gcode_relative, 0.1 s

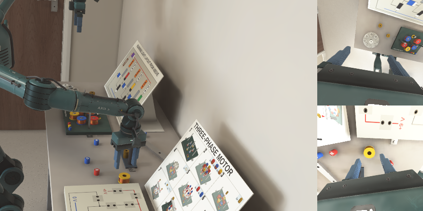R 538 -456 74, -2 1 -100, -97 -26 1, 56. L 448 348 333, 0 0 -100, 0 -100 0, 110. Base. Camera 188 -1735 896, 30 86 -41, 95 -27 13

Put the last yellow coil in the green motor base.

T1 G91 G1 X0.0 Y-0.3 Z-3.1 A0.2 B0.1 C-0.1 S55.8
